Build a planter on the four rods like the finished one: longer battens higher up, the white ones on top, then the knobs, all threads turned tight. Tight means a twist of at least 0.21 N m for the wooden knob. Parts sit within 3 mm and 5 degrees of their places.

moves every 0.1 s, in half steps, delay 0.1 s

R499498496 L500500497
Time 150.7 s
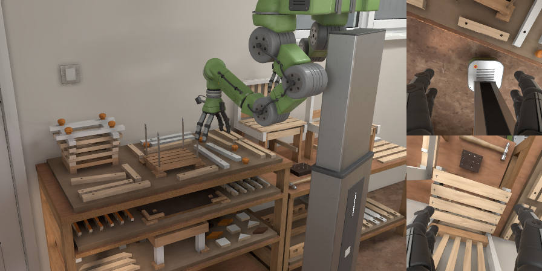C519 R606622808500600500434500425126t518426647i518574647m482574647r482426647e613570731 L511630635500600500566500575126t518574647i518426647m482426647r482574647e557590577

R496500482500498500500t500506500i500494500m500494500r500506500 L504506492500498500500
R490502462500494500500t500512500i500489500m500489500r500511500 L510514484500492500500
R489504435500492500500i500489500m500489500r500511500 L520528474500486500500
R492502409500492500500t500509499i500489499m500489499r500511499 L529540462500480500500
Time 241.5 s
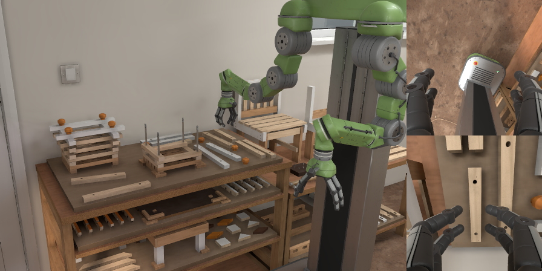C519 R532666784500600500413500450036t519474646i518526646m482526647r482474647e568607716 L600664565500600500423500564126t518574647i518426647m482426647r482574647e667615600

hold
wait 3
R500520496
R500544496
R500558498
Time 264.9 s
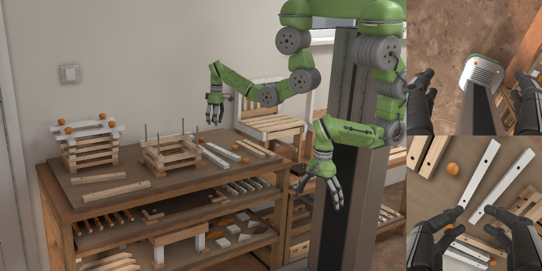C519 R516647731496600498458496409032t519476646i518524646m482524647r482476647e575603685 L599664565500600500423500564126t518574647i518426647m482426647r482574647e667615600

R579538535498536498500
R581538535498536498500
R581536535498536500500
R582536537498536500500
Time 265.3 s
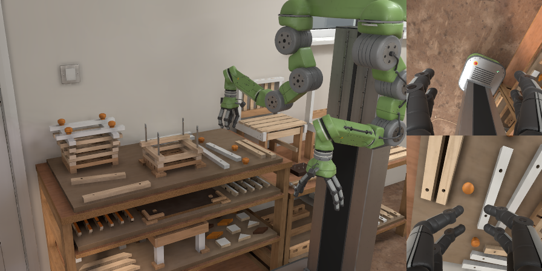C519 R532654738495600497438495422032t519476646i518524646m482524647r482476647e583608682 L600664565500600500423500564126t518574647i518426647m482426647r482574647e667615600

R580536537498536498500
R575536535498534498500
R561528528500528500500
R545520518500520500500
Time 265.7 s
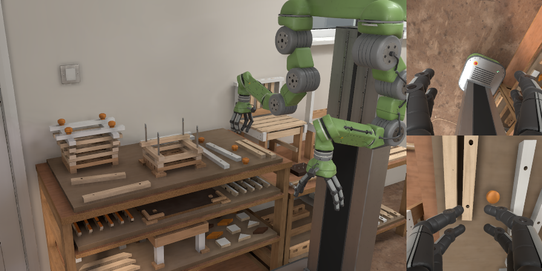C519 R549663746494600496419493441032t519476646i518524646m482524647r482476647e587611680 L600664565500600500423500564126t518574647i518426647m482426647r482574647e667615600

R524510509500510498500
hold
hold
hold
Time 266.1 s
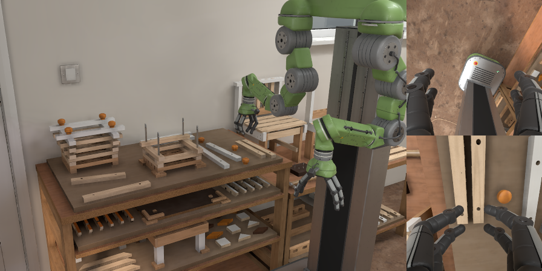C519 R555665749494600497414493449032t519476646i518524646m482524647r482476647e588612680 L600664565500600500423500564126t518574647i518426647m482426647r482574647e667615600

hold
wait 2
R498500498
hold
hold
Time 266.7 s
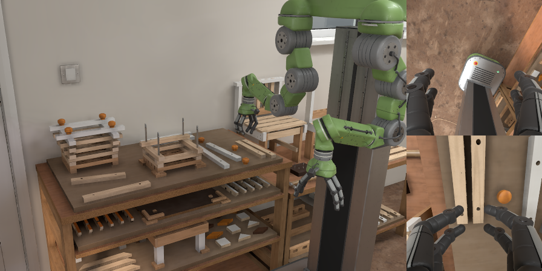C519 R555665749494600497414493449032t519476646i518524646m482524647r482476647e588612680 L600664565500600500423500564126t518574647i518426647m482426647r482574647e667615600

hold
B499504500
B496516500
B491531501
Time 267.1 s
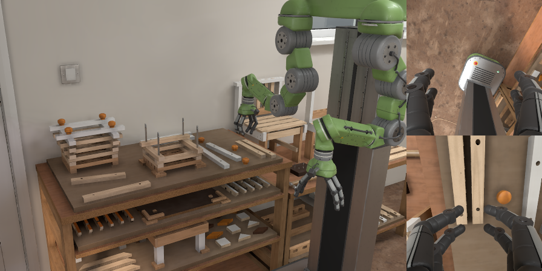C519 R555666748494600496414493449032t519476646i518524646m482524647r482476647e588612680 L600664564500600500423500564126t518574647i518426647m482426647r482574647e667615600

B486543502
B484548502
B485547501
B488537501
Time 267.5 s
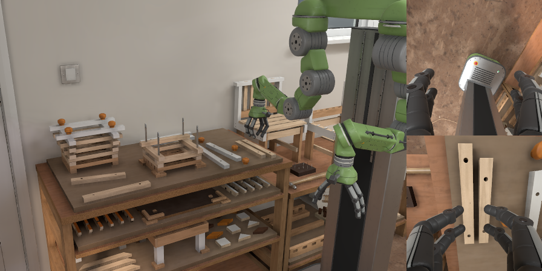C519 R567665736494600497414494449032t519476646i518524646m482524647r482476647e601612667 L613664552500600500423500564126t518574647i518426647m482426647r482574647e679615589

B493522500
hold
hold
hold
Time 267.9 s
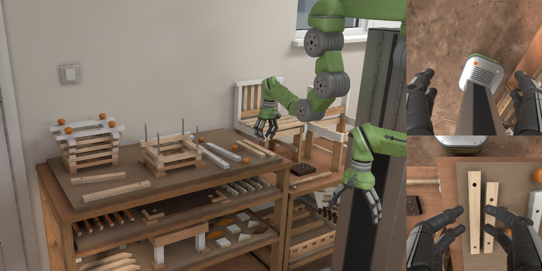C519 R576665728494600497415493449032t519476646i518524646m482524647r482476647e609612661 L622664544500600500423499564126t518574647i518426647m482426647r482574647e689615580

hold
hold
hold
hold
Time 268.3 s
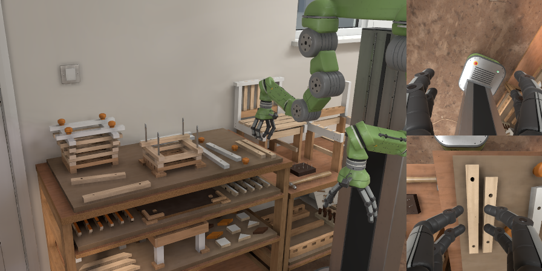C519 R575666729494600497414493449032t519476646i518524646m482524647r482476647e608612661 L621664545500600500423500564126t518574647i518426647m482426647r482574647e688615581

hold
hold
hold
R492514512
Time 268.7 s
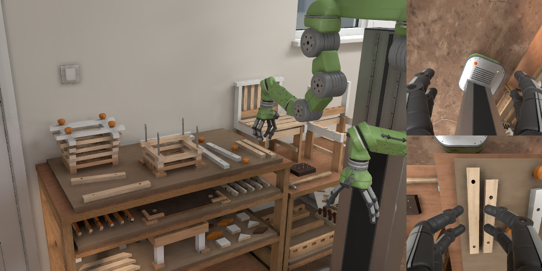C519 R575665729494600497414493449032t519476646i518524646m482524647r482476647e609612660 L621664545500600500423500564126t518574647i518426647m482426647r482574647e688615581

R487526522
R479536533
R477542537
R485540527
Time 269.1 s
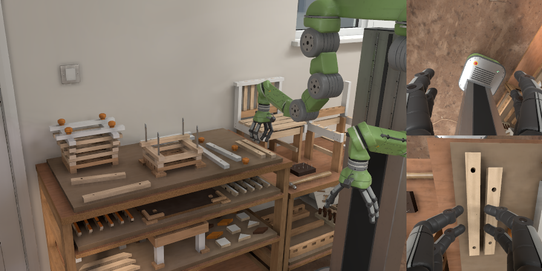C519 R572672734494600496414493449032t519476646i518524646m482524647r482476647e606614665 L621664545500600500423500564126t518574647i518426647m482426647r482574647e688615581

R494532512
R500526502
R504520500
R512518502
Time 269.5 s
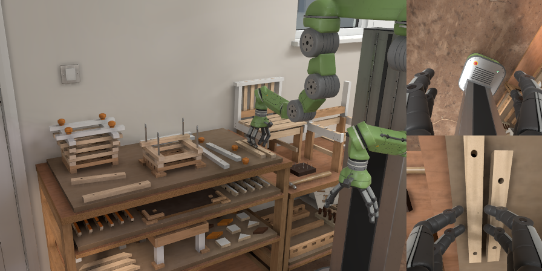C519 R570678737494600496414493449032t519476646i518524646m482524647r482476647e605615669 L621664545500600500423500564126t518574647i518426647m482426647r482574647e688615581

R514514505
hold
R502502502
R502500500500502500500
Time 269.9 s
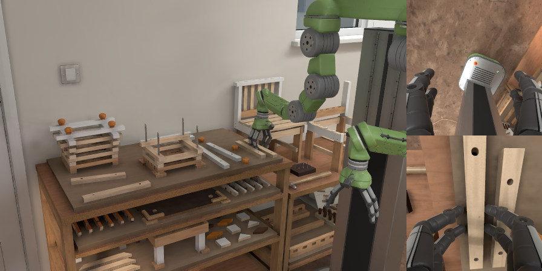C519 R572682738494600497414493449033t519476646i518524646m482524647r482476647e605616669 L621664545500600500423500564126t518574647i518426647m482426647r482574647e688615581

hold
hold
Rt500502500i500498500m500497500r500503500
Rt500504500i500496500m500495500r500505500
Ri500496500
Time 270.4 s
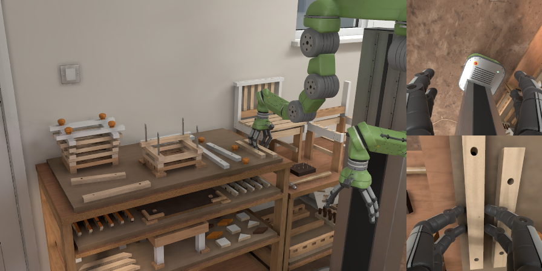C519 R572682738494600497414493449031t519477646i518524646m482523647r482477646e605616669 L621664545500600500423500564126t518574647i518426647m482426647r482574647e688615581

Rt500504500i500496500m500495500r500505500
Rt500504500i500499500m500499500r500500499
Rt500503499i500495498m500494498r500506498
Rt500510496i500483494m500482493r500517493
Rt500517492i500473488m500472487r500527488
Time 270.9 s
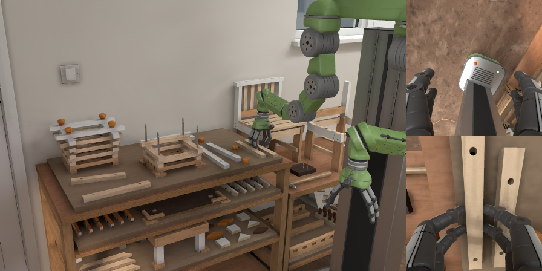C519 R572682738494600497414493449025t519480647i518521647m482521647r482479646e605616669 L621664545500600500423500564126t518574647i518426647m482426647r482574647e688615581

R500494498t500519492i500471487m500471486r500529487
R498474496500498500500i500473488
R492454494500496500500m500472487
R477438483502488500500
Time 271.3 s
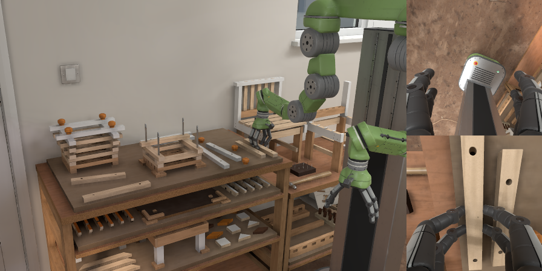C519 R572680738494600496414493449022t519481646i518519646m482519646r482481646e605616669 L621664545500600500423500564126t518574647i518426647m482426647r482574647e688615581

R461432467502480500500
R444436456500472500500
R434442448500464500500
R428446445500462500500
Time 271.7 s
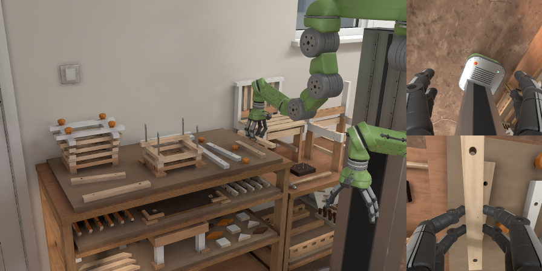C519 R564666732495600497422494438022t519481646i518519646m482519646r482481646e604612667 L621664545500600500423500564126t518574647i518426647m482426647r482574647e688615581

R428450443500464498500
R428450445500464500500
R430448444500462500500
R430448444500462500500
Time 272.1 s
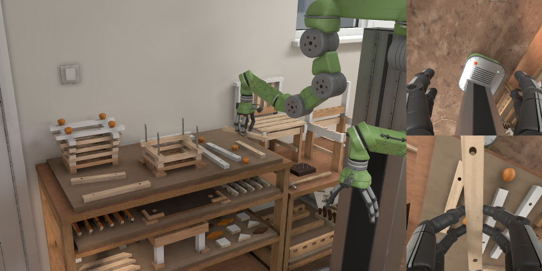C519 R548655720497600497442496418022t519481646i518519646m482519646r482481646e600608665 L621664545500600500423500564126t518574647i518426647m482426647r482574647e688615581

R430448444500464500500
R430450444498464500500
R430450444498462500500
R430448444500462500500e460456501 Le500502500
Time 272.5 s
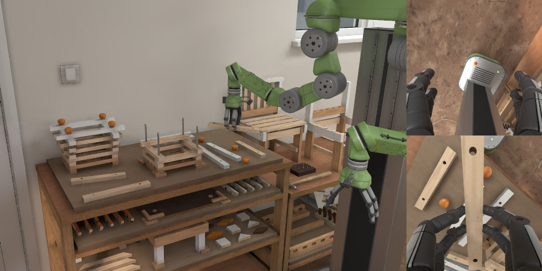C519 R533644708498600496467496406022t519481646i518519646m482519646r482481646e594602666 L621664545500600500423500564126t518574647i518426647m482426647r482574647e688615581

R430448444500464500500e458446500 Le500504500
R430450444498464502500e456450500 Le500504500
R430456444498464502500
R432466444498464500500
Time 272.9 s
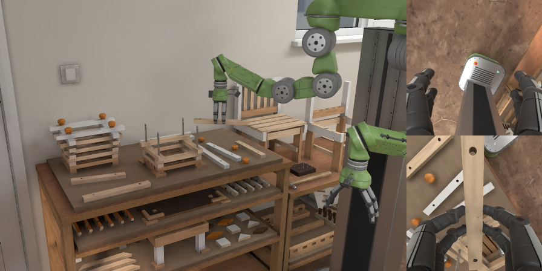C519 R517634696500600496495496400022t519481646i518519646m482519646r482481646e584592666 L621664545500600500423500564126t518574647i518426647m482426647r482574647e688615581

R432478444500464500500
R430490444500462502500
R430498444498462502500
R432502446498464502500
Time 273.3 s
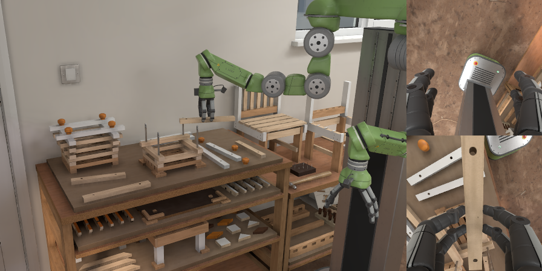C519 R504629685502600496519496402022t519481646i518519646m482519646r482481646e572586664 L621664545500600500423500564126t518574647i518426647m482426647r482574647e688615581

R434504448498466502500
R448504458498472502500
R463502469498480502500
R483500485500490502500
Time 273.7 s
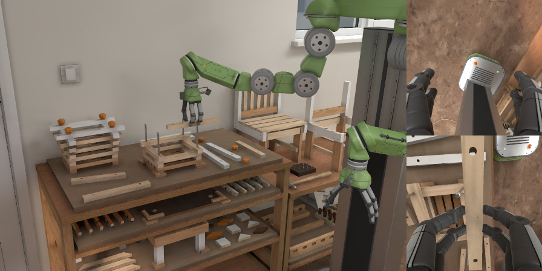C519 R489630674503600495544494411022t519481646i518519646m482519646r482481646e560583662 L621664545500600500423500564126t518574647i518426647m482426647r482574647e688615581

hold
hold
hold
hold
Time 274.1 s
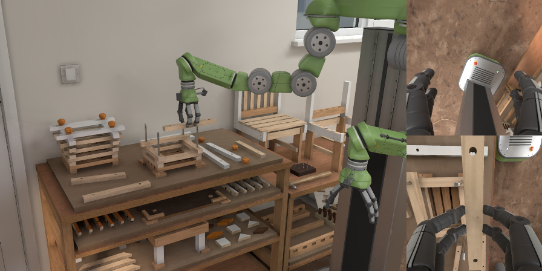C519 R485630671503600495550494414022t519481646i518519646m482519646r482481646e558582661 L621664545500600500423500564126t518574647i518426647m482426647r482574647e688615581

hold
hold
R506498500
hold
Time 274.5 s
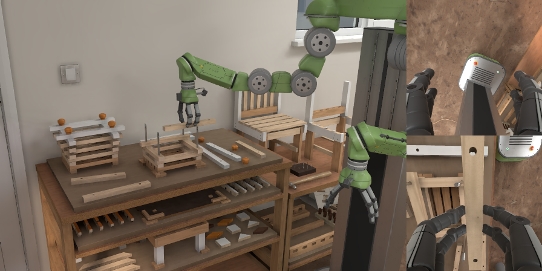C519 R485630671503600495550495414022t519481646i518519646m482519646r482481646e558582661 L621664545500600500423500564126t518574647i518426647m482426647r482574647e688615581

hold
hold
hold
R480498501
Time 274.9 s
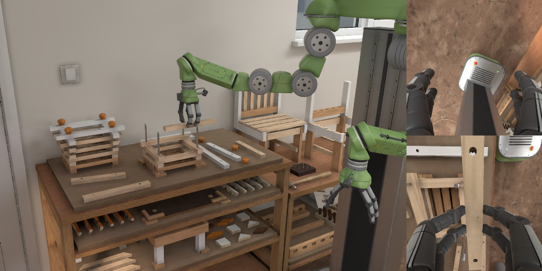C519 R486630671503600495550495414022t519481646i518519646m482519646r482481646e559583661 L621664545500600500423500564126t518574647i518426647m482426647r482574647e688615581

R456500504
R448500504
R452502504500500500500
R466500503
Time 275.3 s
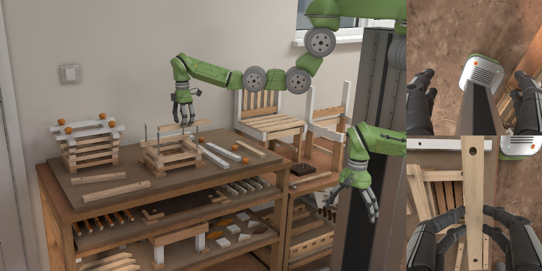C519 R478631672503600495550494414022t519481646i518519646m482519646r482481646e551580662 L621664545500600500423500564126t518574647i518426647m482426647r482574647e688615581

R482500501
R496504500
R502508500
R504510500
